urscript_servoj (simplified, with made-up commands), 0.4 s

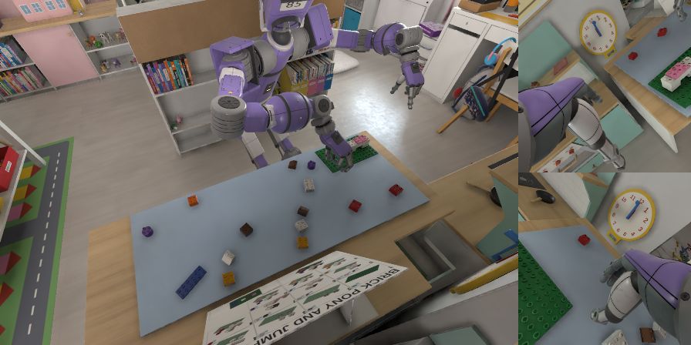R joints 131 46 -106 125 50 -71 85, 511 -108 100, 1 0 -100, 100 6 1, 51, tips 15 14 124, 24 79 125, 6 81 125, -10 40 65. L joints 65 69 -15 115 77 -77 5, 500 311 162, 0 0 -100, -90 43 0, 71, tips 15 12 123, 15 -104 124, 6 -44 74, -10 -41 66. Torso joints 326. Base. Camera 789 -665 753, -51 38 -77, 65 76 -5
right: servoj([2.2848, 0.8074, -1.8555, 2.1768, 0.8731, -1.2401, 1.4835])
right: rq_move(120)
right: set_thumb([0.015, 0.014, 0.124])
right: set_index([0.024, 0.079, 0.125])
right: set_middle([0.006, 0.081, 0.125])
right: set_ring([-0.010, 0.040, 0.065])
left: servoj([1.1312, 1.2073, -0.2580, 1.9986, 1.3503, -1.3367, 0.0854])
left: rq_move(66)
left: set_thumb([0.015, 0.012, 0.123])
left: set_index([0.015, -0.104, 0.124])
left: set_middle([0.006, -0.044, 0.074])
left: set_ring([-0.010, -0.041, 0.066])
set_torso([0.326])
set_base([0.000, 0.000, 0.0000])

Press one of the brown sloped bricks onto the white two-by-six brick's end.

right: servoj([2.2859, 1.1016, -1.9135, 2.0948, 0.9626, -0.9303, 1.0041])
right: rq_move(119)
right: set_thumb([0.015, 0.013, 0.124])
right: set_index([0.024, 0.080, 0.125])
right: set_middle([0.006, 0.080, 0.125])
right: set_ring([-0.010, 0.040, 0.066])
left: servoj([1.1264, 1.2059, -0.2610, 1.9978, 1.3458, -1.3340, 0.0847])
left: set_index([0.015, -0.106, 0.124])
set_torso([0.328])
set_base([0.000, 0.000, -0.0001])
